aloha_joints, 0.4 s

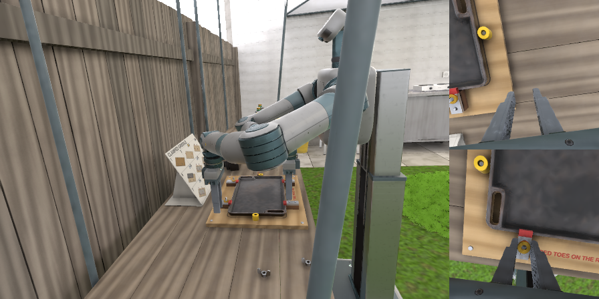R joints 68 -8 -101 122 -113 95 129, 266 127 858, 0 0 -100, 2 -100 0, 23. L joints 76 55 -90 114 78 -83 60, 534 301 889, 0 0 -100, -1 100 0, 34. Torso joints 751. Base. Camera 300 1203 1372, 20 -94 -27, -98 -19 -8
[1.322, 0.959, -1.567, 1.985, 1.359, -1.443, 1.051, 0.26, 1.184, -0.133, -1.766, 2.122, -1.975, 1.658, 2.260, 0.18, 0.751, 0.000, 0.000, 0.000]

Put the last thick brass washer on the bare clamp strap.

[1.322, 0.959, -1.567, 1.985, 1.360, -1.443, 1.050, 0.27, 1.169, -0.127, -1.786, 2.108, -1.999, 1.645, 2.248, 0.12, 0.751, 0.000, 0.000, 0.000]
